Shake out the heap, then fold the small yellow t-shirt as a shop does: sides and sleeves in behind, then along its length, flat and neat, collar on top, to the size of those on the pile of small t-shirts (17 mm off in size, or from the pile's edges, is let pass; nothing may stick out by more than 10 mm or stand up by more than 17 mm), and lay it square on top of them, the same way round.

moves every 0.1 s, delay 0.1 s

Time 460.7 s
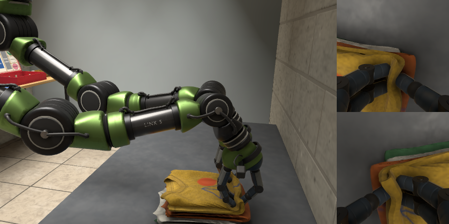C515 R543594403501600504401500517005t500490644i512512645m488512645e439545392 L545594432500600497600500497005t500511644i512489645m488490645e446546463

Rt500493502i500504501m500504501 Lt500506501i500494501m500494501
R499500500i500504501 Li500495501
Rt500495501i500504501m500504501 Lt500501500i500495501m500496501
Rt500494500i500507501m500506501 L499500501t500502500i500493501m500493501
R500500500t500497500i500508501m500507501 L501500501i500493501
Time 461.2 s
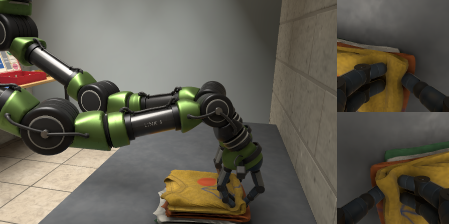C515 R543595403501600504401500517015t500483646i512514646m488515646e439545392 L545595432500600497600500497018t500519646i512484646m488484646e446546463

R501500499t500497500i500509501m500508501 L502500501t500503500i500491501m500491500
R502499499t500498500i500509501m500508500 L504499501t500503500i500491501m500492500
R503499498t500496500i500510501m500509500 L504499501500500499500t500504500i500491501m500491500
R503499499t500496500i500510501m500509500 L504499500t500504500i500491500m500492500
R503499499500500499500t500495500i500510501m500509501 L504499500t500505500i500491500m500492500
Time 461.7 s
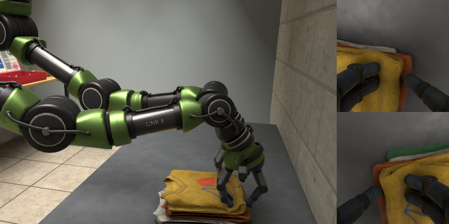C515 R544595402500600504401500517029t500477646i512523646m488524646e440543391 L547595432500600497600500497031t500523646i512476647m488475646e447544463

R503499499t500496500i500510500m500508500 L504499500t500504500i500491500m500493500
R503499499t500495500i500510500m500508500 L504499500500500499500t500506500i500491500m500492500
R503499499t500496500i500509500m500507500 L503498500t500504500i500493500
R503498499500500499500t500494500i500510500m500508500 L503498501t500505500i500492500m500493501
R502498499 L502497501500500499500i500494500m500495501
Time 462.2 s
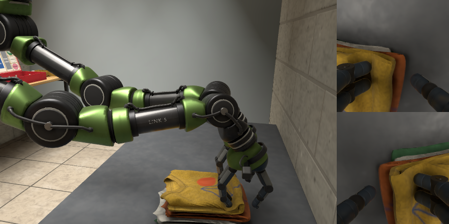C515 R546594402501600504401500516047t500470646i512534646m488534646e441540391 L549595432500600497600500497048t500531646i512466646m488465646e449541463

R500496499t500495500i500508500m500506500 L501496501t500505500i500493500m500495500
R499492500i500505500 L498492500i500496500
R497487501t500495500i500505500m500505500 L496488500t500505500i500495500m500495500
R496482501m500501500 L495483500i500499500m500499500
R494480502t500495500i500500501 L495480500t500505500m500499500
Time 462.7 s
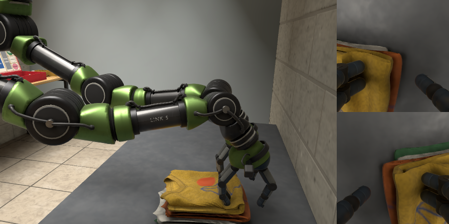C515 R547593402502600504401501517061t500464646i512543646m488541646e442539391 L550593432501600497600499497061t500537646i512458646m488459646e449541463

R494483502500500501500i500497500 L494482500500500501500i500502500m500501500
R494487502500500502500t500495500i500499500m500501500 L494487500500500502500t500505500i500499500m500498500
R494492501 L494492500t500504500
R494496501500500503500t500495500i500503500m500503500 L494496500500500503500t500505500i500497500m500497500
R494499501t500496500i500504500m500504500 L494498500500500503500t500504500i500497500m500497500
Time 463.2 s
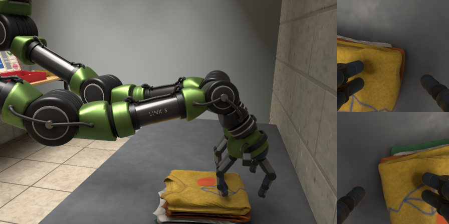C515 R545587403500600504401500517068t500457646i512542646m488542646e442540392 L548587432500600497600500497069t500543646i512457646m488457647e449541463

R494499501500500503500t500496500m500504500 L495499500500500503500t500504500i500496500m500496500
R494500500501500503500t500496500i500504500m500505500 L494500500500500503500t500504500i500495500m500495500
R494500500501500503500t500496500i500504500 L494500501500500503500t500504500
R494500500501500503500t500495500i500505500m500505500 L494501501500500503500t500505500i500495500m500495500
R494500500500500503500i500504500 L494501501500500503500m500496500
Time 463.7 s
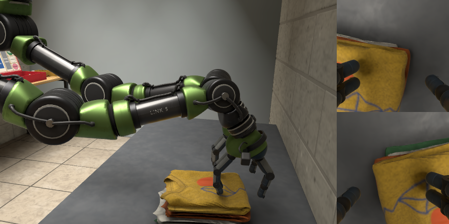C515 R543587403496600505401495516081t500450646i512548646m488548646e442539392 L546587432495600497600505497081t500550646i512451646m488452647e449540462

R494500501500500503500t500495500i500505500m500505500 L494501500500500503500t500505500i500495500m500495500
R494501501500500503500i500504500m500504500 L494501500i500496500m500496500
R494501501t500495500i500506500m500506500 L494501500500500503500t500505500i500495500m500495500
R494501501501500503500i500504500m500504500 L494501501t500504500i500496500m500496500
R494501500t500494500i500506500m500505500 L494501501500500503500t500506500i500494500m500494500
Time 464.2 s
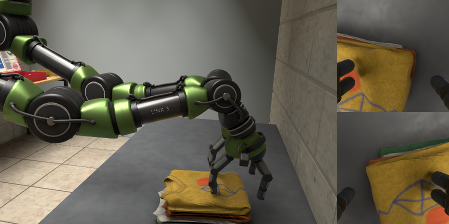C515 R542588403492600505402492516093t500444646i512555647m488555647e442538392 L545588432492600497600508497093t500556646i512445646m488446647e449540462

R494501500501500503500m500504500 L494501501500500503500
R494501500501500503500t500494500i500505500m500506500 L494501500500500503500t500505500i500495500m500495500
R494502500500500503500i500504500 L494501500500500503500t500504500i500495500m500495500
R494502500500500503500t500495500i500505500m500505500 L494502500500500503500t500505500i500495500m500495500
R494502501500500504500t500496500i500505500m500504500 L494502501500500504500t500504500i500496500m500496500
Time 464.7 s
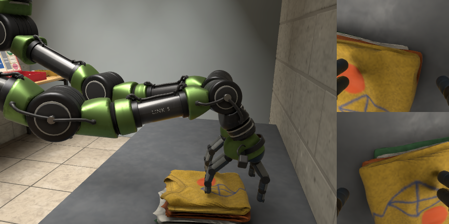C515 R540589403489599506402488516108t500436646i512562647m488562647e443537392 L543589432488599497599512497108t500563646i512438647m488438647e450539462

R494502501501500504500t500495500i500505500m500505500 L495502501t500505500i500495500m500495500
R494503501t500496500i500504500m500504500 L495502501500500504500t500504500i500495500m500495500
R494503500501500503500t500496500i500504500m500505500 L495503500t500505500i500495500m500495500
R494503500501500503500t500496500i500504500m500504500 L494503500500500503500t500504500i500496500m500496500
R494503500501500504500t500496500i500504500m500504500 L494504500500500503500t500504500i500496500m500496500
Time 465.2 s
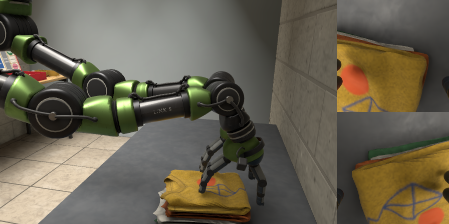C515 R538590404484599507403483516123t500429646i512570647m488570647e443536392 L541590432483599497599517497124t500571646i512430646m488430647e451537462

R495503501t500497500i500503500 L494503501500500503500
R495502501500500502500 L495502501m500499500
hold
R497499500
hold
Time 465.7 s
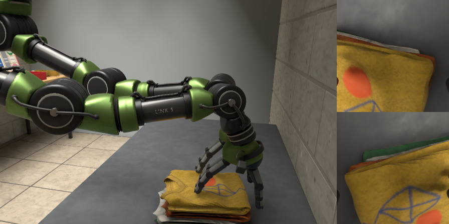C515 R537592404480598507403479516126t500425646i512574646m488574646e444534392 L540592432480598497598520497126t500575646i512426646m488426647e451536462

hold
hold
hold
hold
R497498500 L497499501
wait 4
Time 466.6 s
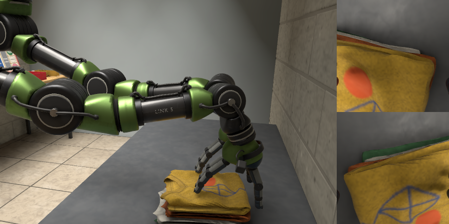C515 R537591404480598507403479516126t500425646i512574646m488574646e444534392 L540592433480598497598520497126t500575646i512426646m488426647e451536462

R498501500 L498501501
R498507499e503501500 L498507501e503500499
R498514499e503508500 L498514501e503507499
R498518499e503514500 L498518500e503513499
R498515500e503512500 L498514500500500500500e503511499
Re503506500 Le503506499
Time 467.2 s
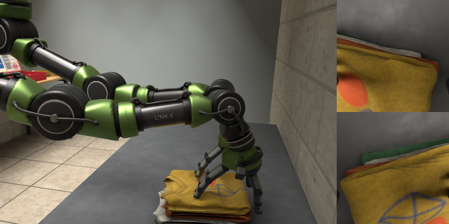C515 R537596404480598507403479516126t500425646i512574646m488574646e444537391 L540596433480598497598520497126t500575646i512426646m488426647e451539462

L498502500
hold
hold
hold
hold
hold
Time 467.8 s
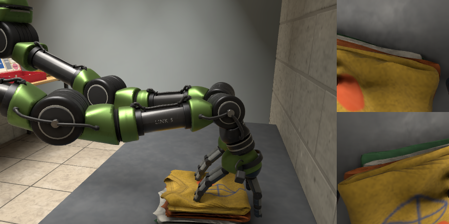C515 R537597404480598507404479516126t500425646i512574646m488574646e444539392 L540597433479598497598520497126t500575646i512426646m488426647e451542462

Rt500501500i500498500m500499500 L498499501t500499500i500501500m500501500
R497500500t500503500i500496500m500497500 L497499501t500497500i500504500m500503500
R497501500500501501500t500504501i500497501m500496501 L496499502500500501500t500497501i500503501m500503501
Rt500502499i500497500m500497500 L496500502t500498500i500503500m500503500
R497500501t500502501i500497501m500497501 L495500502t500498501i500502501m500502501
R496500501t500505502i500494502m500494502 L494500501500501501500t500494502i500505502m500505502
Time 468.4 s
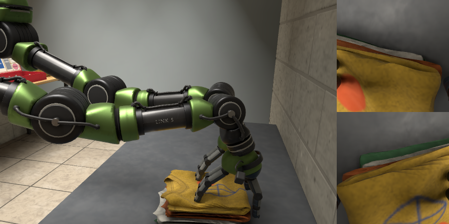C515 R537598404479598507404478517126t500429646i512571646m488572646e445539392 L539598433479598497598521497125t500572646i512429647m488430647e451542463

R494500501500500500500t500500499i500499500m500498500 L493499501t500499500i500501500m500501500
R494500501t500499499m500499500 L493499501t500496501i500504501m500503501
R493499501 L493500501t500497500m500502500
R493500501 L492499501t500496501
R492499501i500499500 L492499501
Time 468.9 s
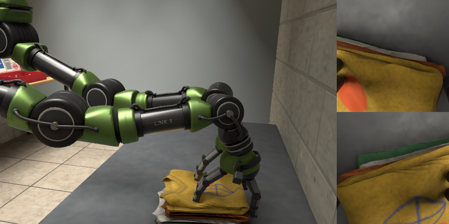C515 R535598404479597507404478517124t500429646i512571646m488571646e444541392 L537598433478598497598522497120t500570647i512433648m488433648e450544463

R492499500 L492499501t500502499i500497499m500497499
R492499500 L492499500i500496498
R492500500 L493499500t500502499i500496498
R493500500i500498501 L494499500m500499499
R494500500 Li500499500
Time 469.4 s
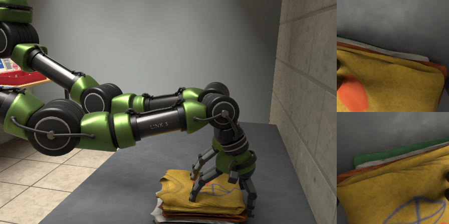C515 R533598404479597507404478517126t500428645i512571646m488571646e442545392 L535598433478597497597522497125t500572645i512429646m488431647e448548463

Rm500498501 Li500501501
Rt500502500 Lt500499500
Li500501500
Rt500503501
Ri500498501 Lt500499500
Lt500498500
Rt500504502
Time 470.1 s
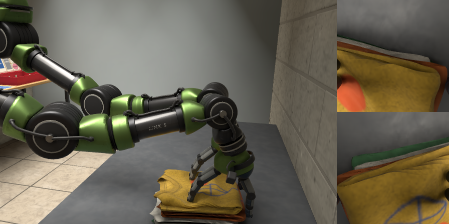C515 R532598404479597507404478517126t500427645i512571646m488571647e441547392 L535598433478597497597522497125t500572645i512430646m488430646e448549463

Ri500497501 Lt500498501
Rm500497501
Rt500504501 Lt500499501
hold
Rt500504501
hold
hold
hold
Ri500497501m500497500
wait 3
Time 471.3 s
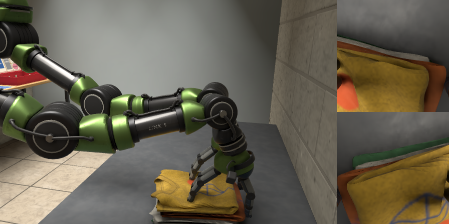C515 R532598404479597507404478517123t500429645i512569646m488570646e441547392 L535598433478597497597522497124t500571646i512430646m488430646e448549463

hold
Ri500497500m500498501
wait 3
Ri500498501m500498501
hold
hold
Ri500498501
hold
hold
Ri500498501
hold
Ri500498501
Rm500498501
hold
hold
Rm500497501 Lt500500501
hold
hold
Ri500498500
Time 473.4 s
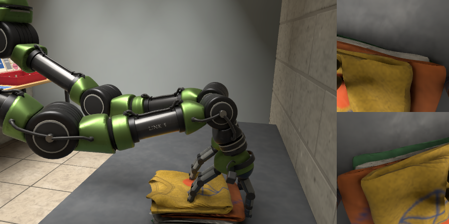C515 R532598404479597507404478517124t500429645i512570647m488570647e441547392 L535598433478597497597522497125t500571646i512430646m488430646e448549463

Lt500499499
hold
Rm500497501
hold
hold
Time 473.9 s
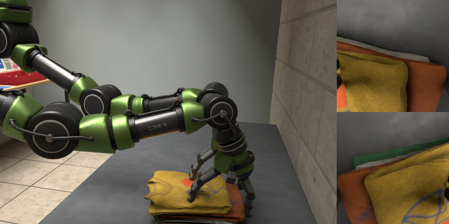C515 R532598404479597507404478517124t500429645i512570646m488570647e441547392 L535598433478597497597522497124t500571645i512430646m488430646e448549463

hold
hold
Rm500497501
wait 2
Ri500499501
hold
Lt500500501
Ri500498501
hold
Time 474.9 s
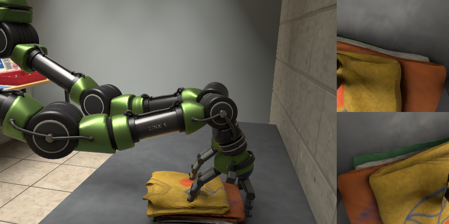C515 R532598404479597507404478517124t500429645i512571647m488570647e441547392 L535598433478597497597522497125t500571645i512429646m488430646e448549463

Li500501501
Ri500497501
hold
Li500502500
Rm500497500 Li500502500
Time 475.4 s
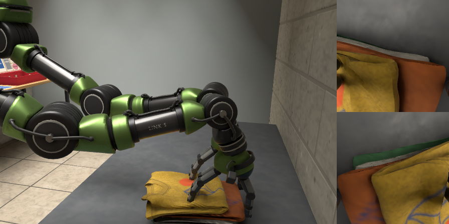C515 R532598404479597507404478517124t500429645i512570647m488570647e441547392 L535598433478597497597522497125t500571646i512429647m488430646e448549463

Rt500503501 Lt500500499
hold
Ri500497500
hold
Ri500498500m500499501
hold
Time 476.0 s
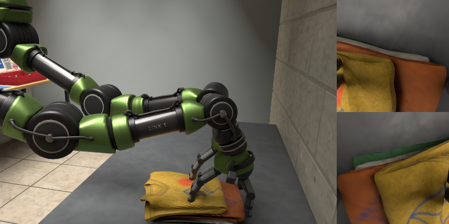C515 R532598404479597507404478517123t500429645i512569647m488569646e441547392 L535598433478597497597522497124t500571645i512430647m488430646e448549463

Rm500499501
hold
Ri500499501 Li500500501
Li500500501
Li500501500
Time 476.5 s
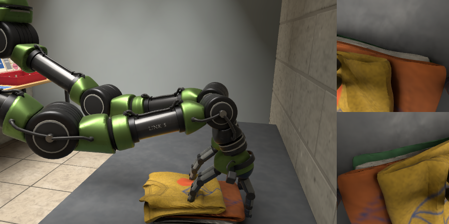C515 R532598404479597507404478517124t500429645i512570647m488570647e441547392 L535598433478597497597522497125t500571645i512430647m488430646e448549463

Li500501500
Rt500502501
hold
hold
Li500501500
hold
Ri500498500m500497501
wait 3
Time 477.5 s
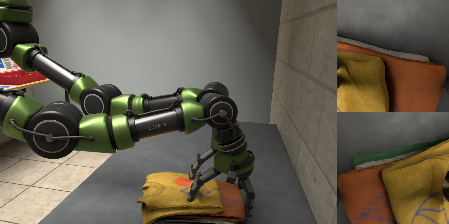C515 R532598404479597507404478517124t500429646i512569646m488570647e441547392 L535598433478597497597522497124t500571645i512430647m488430646e448549463

Rt500503501
hold
Ri500500501
hold
hold
Ri500499500m500498500
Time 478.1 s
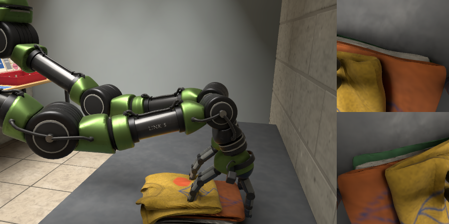C515 R532598404479597507404478517124t500429646i512570647m488570647e441547392 L535598433478597497597522497124t500571645i512430647m488430646e448549463

hold
hold
hold
Rm500499501
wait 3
Ri500498500
hold
Rt500502500
hold
Ri500499501
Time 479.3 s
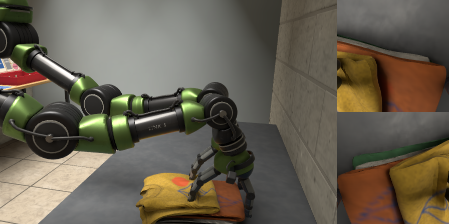C515 R532598404479597507404478517124t500429645i512570646m488570647e441547392 L535598433478597497597522497124t500571645i512430647m488430646e448549463

hold
Li500500499
Rt500502501 Li500500499
Rm500498500 Li500501500
Li500500501
hold
R498495500 L498495500
R499489500 L499489500
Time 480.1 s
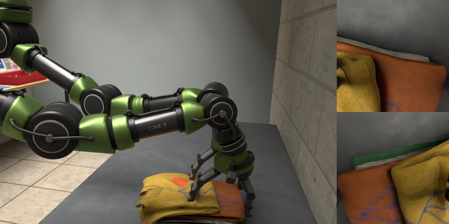C515 R532598404479597507404478517124t500429645i512570647m488570646e441547392 L535598433478597497597522497125t500571645i512429646m488430646e448549463

R499483500i500499500 L499483500
R500479500t500502501 L499479500
R499478500i500501500m500500501 L499478500
R499478500t500499500i500501500m500501500 L499478500
R499481500 L500482500
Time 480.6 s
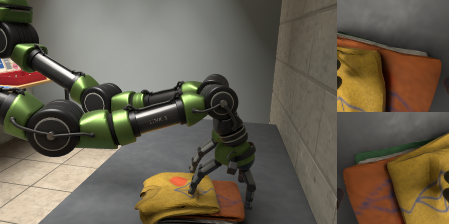C515 R532591404479598507404478517122t500430646i512570647m488569647e442545392 L535590433478598497598522497124t500571645i512430647m488430646e449547463

hold
hold
hold
hold
hold
hold
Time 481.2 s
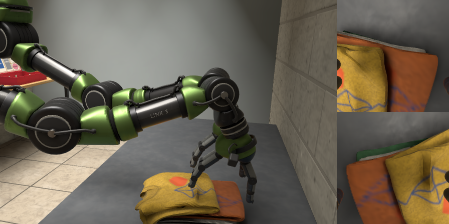C515 R532588404479597507404478517123t500429646i512570647m488570647e442544392 L535588433478597497597522497124t500571645i512430647m488430646e449546463

hold
R499499500500500501500t500499500i500501500m500501500 L498499501500500501500m500499500
R499500500t500498500i500502500m500502500 L499500501t500502501i500499500m500498500
R500501500500500503500 L499501501500500503500
R500503500501500504500t500497500i500502500m500503500 L500503500500500504500t500503500i500497500m500498500
R500505500501500505500m500502500 L500505500500500505500m500498500
R500507499501500505500i500502500 L500506500500500505500i500498500
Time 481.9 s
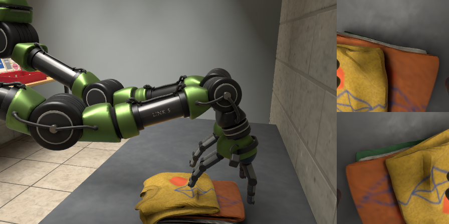C515 R533588404476597507405475517126t500427646i512572647m488572646e444541392 L535588433475597497597525497126t500574646i512428647m488428646e450544463

R499509499501500504500i500501500 L499508500500500505500
R499509500501500503500 L499509500
R498511500500500502500 L498511500500500502500
R498511500 L498511500
R497510500500500501500 L498511500
